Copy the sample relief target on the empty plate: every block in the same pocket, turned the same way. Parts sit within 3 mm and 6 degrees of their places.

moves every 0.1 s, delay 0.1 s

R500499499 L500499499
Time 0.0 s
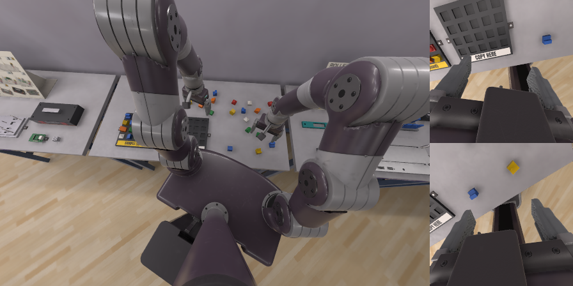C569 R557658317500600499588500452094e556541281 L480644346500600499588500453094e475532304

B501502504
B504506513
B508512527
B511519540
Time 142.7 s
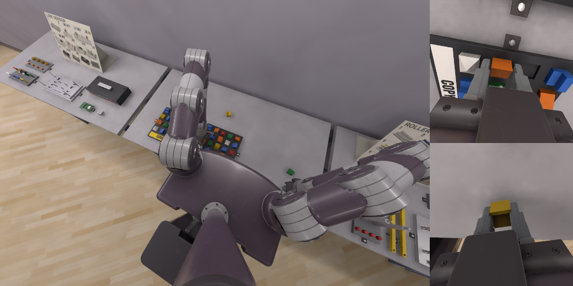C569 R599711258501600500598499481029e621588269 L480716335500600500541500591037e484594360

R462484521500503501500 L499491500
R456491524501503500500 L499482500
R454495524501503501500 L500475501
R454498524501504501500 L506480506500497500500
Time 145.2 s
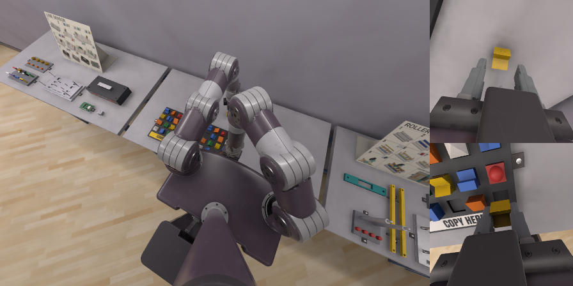C569 R522705302500600500591500458029e522578301 L524709387500600500495500600048e508593352

R501499498
L501498498
hold
hold
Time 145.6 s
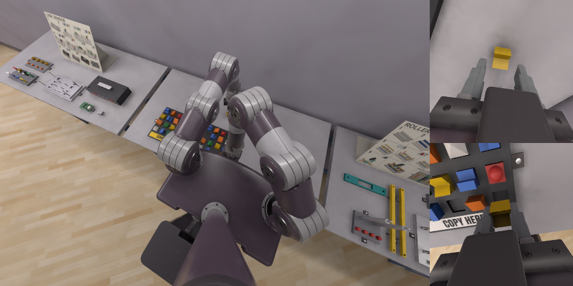C569 R522705302500600500591500458029e522578301 L524709386500600500495500600048e508593352

hold
R501509499500499500500 L499507499
R501518499 L498514499500499500500
R501521500 L498518499
R501519500 L500517500
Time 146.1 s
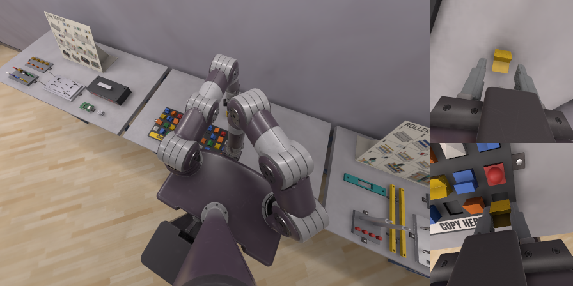C569 R522709303500600499591500459029e522582302 L523712387500600500495500600048e508596353

R501515499 L500513499
R501510498 L500508498500500500469
R500507499 L500503498
R500507499 L500502498
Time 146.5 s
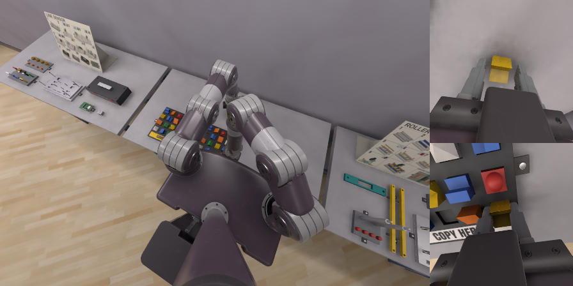C569 R522716303500600500591500459029e522588304 L523718387500600500494500600047e508601353

R501505499
hold
hold
hold
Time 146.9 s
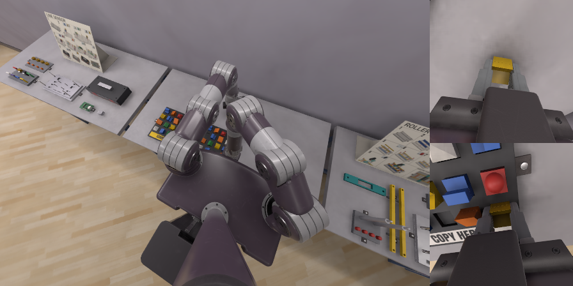C569 R522717303500600500591500459029e521590305 L523718387500600500494500600029e508602354

hold
R501499499
hold
hold
hold
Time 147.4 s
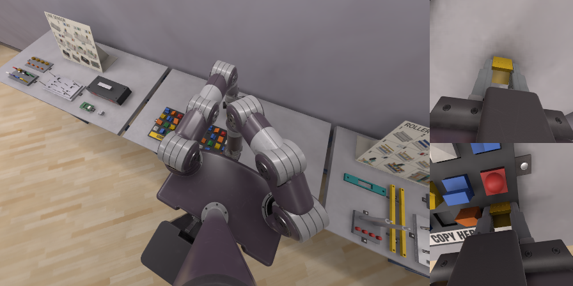C569 R522717303500600500591500459029e522590304 L523718387500600499494501600029e508602353

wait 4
R500499499500500500510 L501488499
R501499499500500500508 L500476498
L497469495500502500500
L493471491500504501500
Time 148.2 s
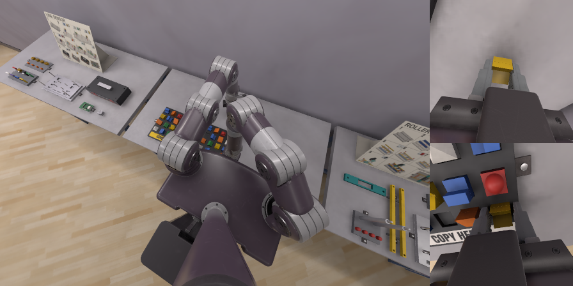C569 R522717302500600500591500459039e521590304 L523714386500600500494500600029e508597353

R500496498 L488476485500506501500
R500492499 L483482480500507500500
R500489499 L480489478500507500500
R501487499 L479495477499507501500
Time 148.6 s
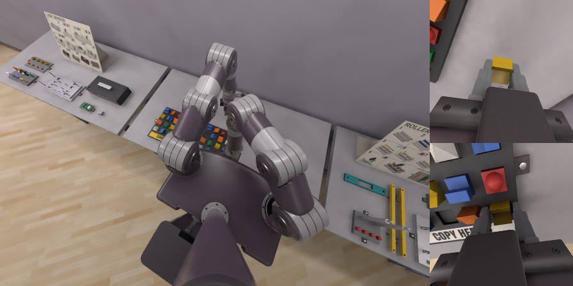C569 R522715303500600500591500459037e522588304 L517704380501600501503499600029e506585351

R500483499 L479498477499507501500
R502480498 L479499476500507500500
R509485497500501500500 L479499476500506500500
R520492495500502500511 L479499476500507501500
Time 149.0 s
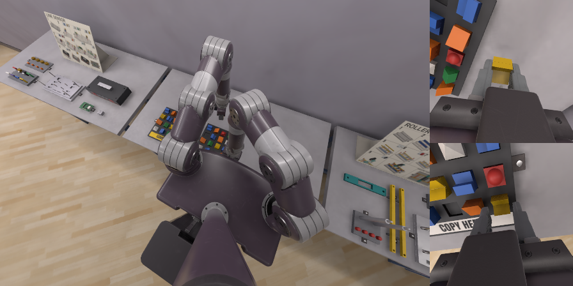C569 R523708302500600500591500459037e523582302 L508703371501600500514500599029e502579351

R537497492500503500500 L480499477500507501500
R551498489500504499500 L480499477500507501500
R558499488500504499500 L480499477500507500500
R559499487500504499500 L480499477500507500500
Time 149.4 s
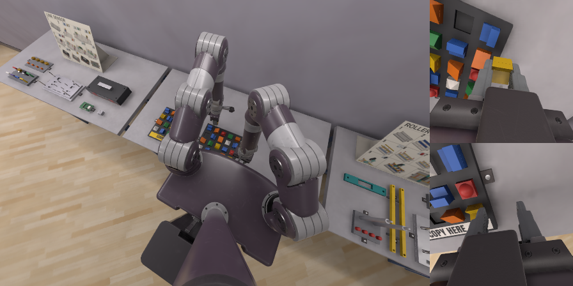C569 R540707299500600499589500454048e535580306 L500703361500600500524500597029e498577351

R558499486500505499500 L479499477500507501500
R558499487501505499500 L478500476499507501500
R558500487501504498500 L479500477500507501500
R559500487500504498500 L481501478500506500500
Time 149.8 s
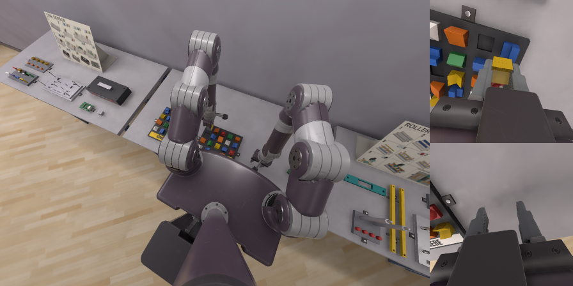C569 R563707294499600500586501449048e562580307 L491703352500600500534500594029e492576352

R559500487500505498500 L486502484500505501500
R559499487500505499500 L491503490500504501500
R559500487499504499500 L496502494
R559500488499504498500 L499500497500501500500
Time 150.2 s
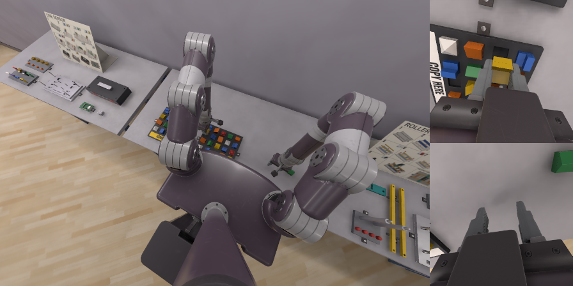C569 R587707289498600501582502443048e590580298 L485704346500600500540500592029e488578354

R557501488500505498500 L500499499
R553503489500504498500
R539505491499504499500
R525506495
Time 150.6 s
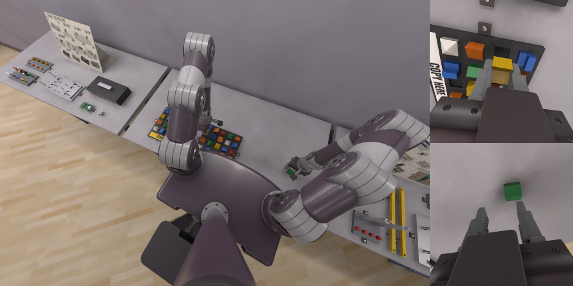C569 R610708284499600500579501438048e608580285 L485704346500600500541500591029e488578354

R511504498500502499500
R503501499
R500499500500500499500
hold
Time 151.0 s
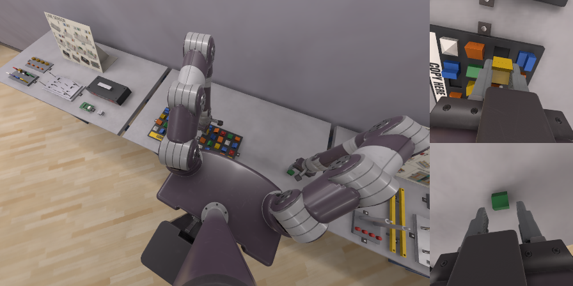C569 R614709283500600500577500437048e612582281 L485704346500600500541500591029e488578354

hold
hold
hold
hold
R498499500 L498500500
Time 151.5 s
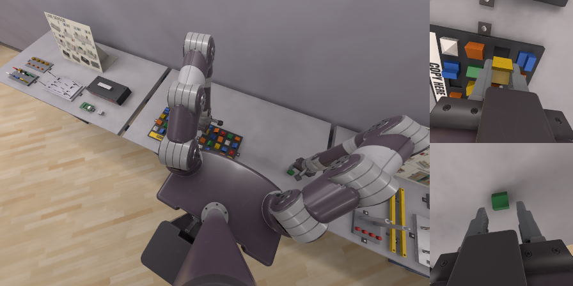C569 R614709283500600500577500437048e612582282 L485704346500600500541500591029e488578354

hold
L499499499
hold
hold
R500506499 L500508499
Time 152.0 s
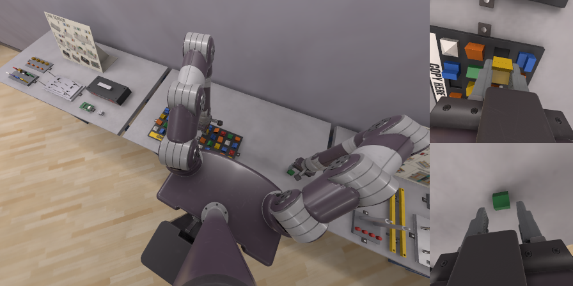C569 R614709283500600500577500437048e612582282 L485705346500600500541500591029e488578354

R499514498500501500500 L499516499
R499518498 L499520499
R500517500 L499518499
R499513499 L500515499
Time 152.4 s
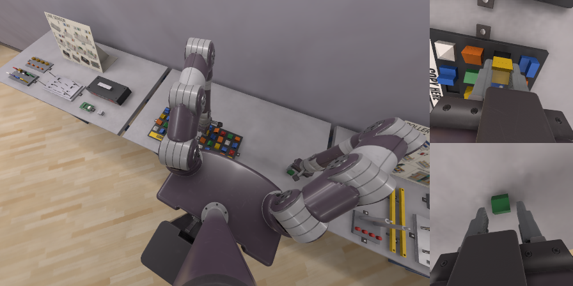C569 R614713283500600500577500436048e613587283 L485709346500600500541500591029e488584356

R499508499501500500468 L500510499
R499503499 L499507499
R500501499 L499505499
hold
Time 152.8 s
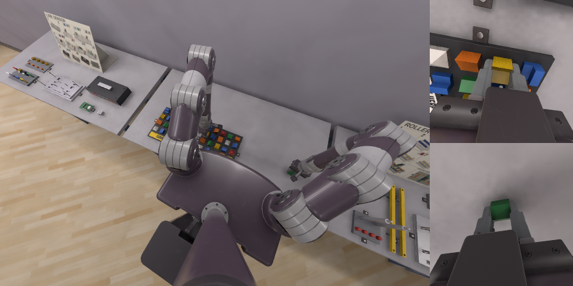C569 R614718283500600500577500436029e614591283 L485716346500600500541500591029e488589357

L500500499
hold
hold
R499489499 L500499499500500500510
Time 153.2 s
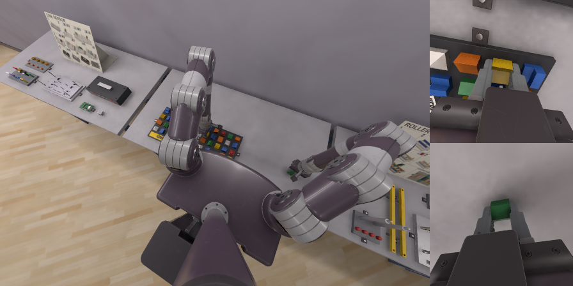C569 R614718283500600500577500436029e614591283 L485716346500600500541500591029e488590358

R498477499500501500500 L500499499500500500508
R491471501500505500500
R480472504500509500500 L499497499
R464477509500513500500 L499494499
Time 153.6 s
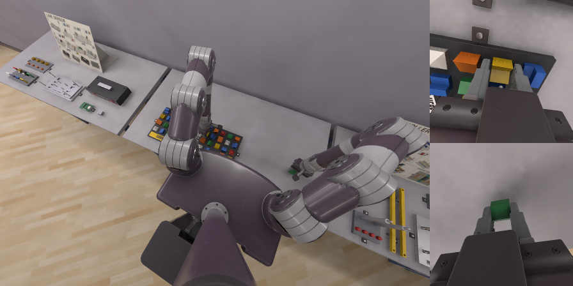C569 R612711283500600500575500434029e611583282 L485716346500600500541500591037e488590358

R450484512500516501500 L499491500
R443491513500517501500 L499482500
R442495514501517501500 L499473500
R441498513501518501500 L496469500
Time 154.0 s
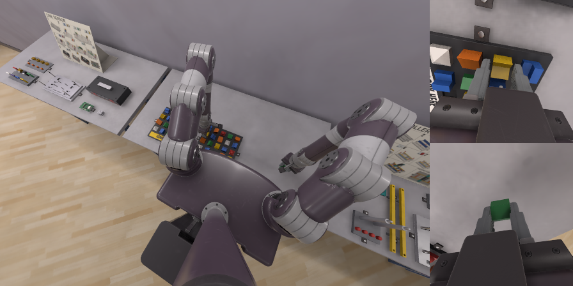C569 R595704288501600500559499419029e597576292 L485712346500600500541500591037e488586356

R441499513501518502500 L492470500500500500511
R441500513501517502500 L487472502
R441499514501517502500 L483475504
R442499513501518502500 L480478504
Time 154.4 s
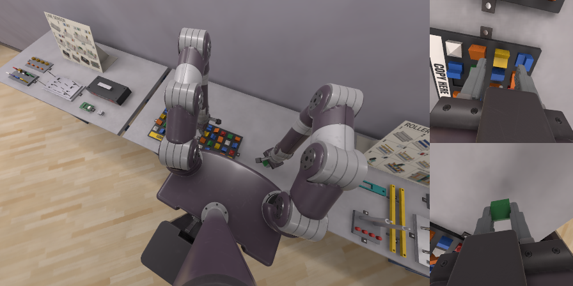C569 R571703294501600500537499407029e572577304 L482700347500600501541500591048e484573353

R441499513500518502500 L479480504
R442500513500517502500e441500503 L480484504e488490494
R443500513500517502500 L480487504
R443500514501518502500 L480490504
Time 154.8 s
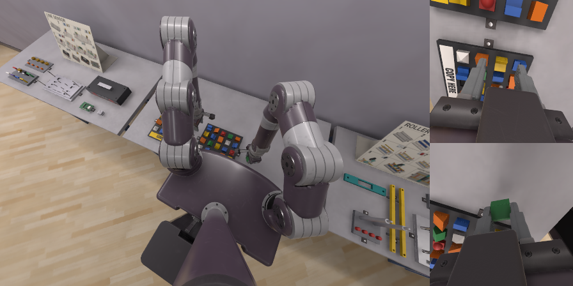C569 R547704301501600499512499401029e546576306 L474692349500600500541500591048e475565349

R443500513501518501500 L479493504
R442499513500518501500 L479496504
R443499513500517501500 L480498504
R445500514500517501500e469506484 L481499504e490501498
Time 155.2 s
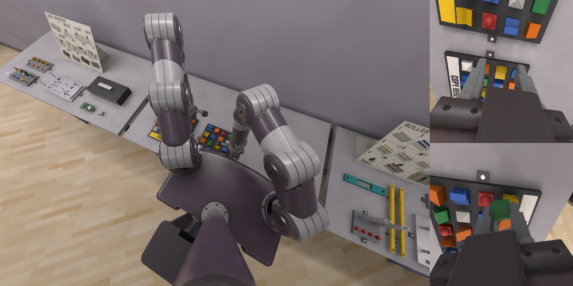C569 R523704307501600500486500401029e525577302 L465690351500600500541500591048e466562348

R448501513501517501500 L482499504e484501498
R460501510501515501500 L486499502e487501498
R474502505500511501500 L491499500500500500500e492501500
R488502501500506500500 Le497501500
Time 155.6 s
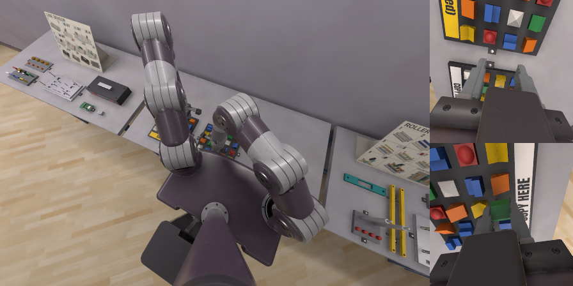C569 R504704312500600500465500406029e514579296 L458689353500600500541500591048e460562347

L500499499
L501499499
hold
hold
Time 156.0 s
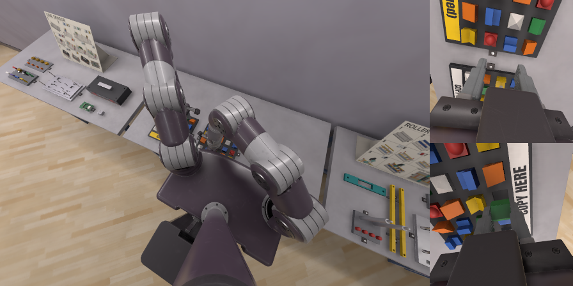C569 R500705313500600500458500409029e512580296 L457689354500600500541500591048e459562346

hold
hold
L501498498
hold
hold
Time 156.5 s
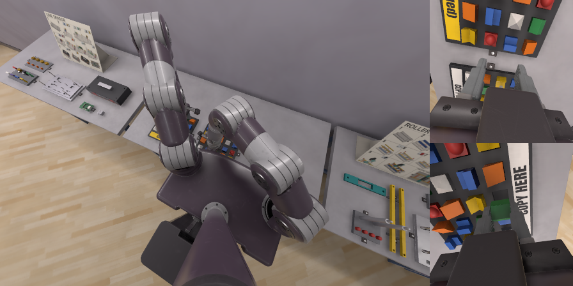C569 R500705313501600500458500409029e512580296 L457689353500600500541500591048e459562346

R501499499
hold
R501504499
R501513499 L501499499
R500519499
R500520500
